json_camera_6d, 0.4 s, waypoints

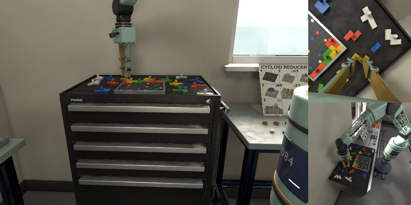R -163 -174 1129, 0 95 31, -57 -26 78, 30. Base. Camera 232, 0 -95 -31
{"arm": {"position": [-0.163, -0.174, 1.129], "rotation": [-0.820, 0.179, -0.544, -0.573, -0.257, 0.778], "gripper": 0.030}, "base": [0.000, 0.000, 0.000]}

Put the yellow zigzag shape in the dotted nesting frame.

{"arm": {"position": [-0.163, -0.163, 1.132], "rotation": [-0.820, 0.179, -0.544, -0.573, -0.259, 0.778], "gripper": 0.030}, "base": [-0.001, 0.000, 0.000]}
